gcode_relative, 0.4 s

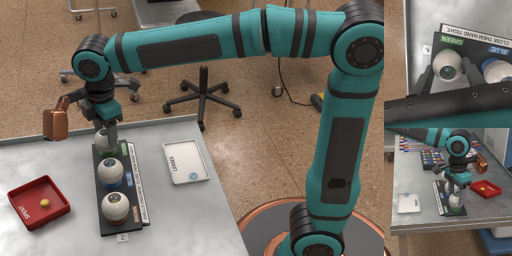R 484 -374 920, 0 0 -100, -7 100 0, 57. Camera 807 457 1655, -45 -64 -63, -82 57 1

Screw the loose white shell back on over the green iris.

G91 G1 X-0.7 Y-0.7 Z0.0 A-0.1 B-0.4 C-41.9 S48.7
